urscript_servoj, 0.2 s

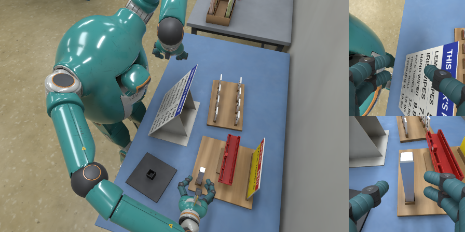R joints 85 58 -92 47 -14 87 163, 547 -230 160, -17 84 -51, 98 20 -1, 46, tips 0 -33 145, 12 30 146, -12 30 146. L joints 157 38 -114 104 -26 98 83, 257 83 365, -28 45 -85, 94 30 -15, 43, tips 0 31 145, 12 -29 146, -12 -29 146. Torso joints 477. Base. Camera 582 -469 959, -26 46 -85, 87 48 0
servoj([1.4922, 1.0083, -1.6017, 0.8217, -0.2454, 1.5224, 2.8376]) # right
rq_move(163) # right
set_thumb([0.000, -0.033, 0.145]) # right
set_index([0.012, 0.030, 0.146]) # right
set_middle([-0.012, 0.030, 0.146]) # right
servoj([2.7408, 0.6713, -1.9855, 1.8183, -0.4586, 1.7127, 1.4528]) # left
rq_move(167) # left
set_thumb([0.000, 0.031, 0.145]) # left
set_index([0.012, -0.029, 0.146]) # left
set_middle([-0.012, -0.029, 0.146]) # left
set_torso([0.477])
set_base([0.000, 0.000, 0.0000])

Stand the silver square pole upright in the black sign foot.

servoj([1.4950, 1.0121, -1.6016, 0.8276, -0.2472, 1.5195, 2.8372]) # right
rq_move(161) # right
set_thumb([0.000, -0.032, 0.146]) # right
servoj([2.7436, 0.6714, -1.9846, 1.8198, -0.4593, 1.7137, 1.4538]) # left
rq_move(164) # left
set_thumb([0.000, 0.032, 0.145]) # left
set_index([0.012, -0.031, 0.146]) # left
set_middle([-0.012, -0.031, 0.146]) # left
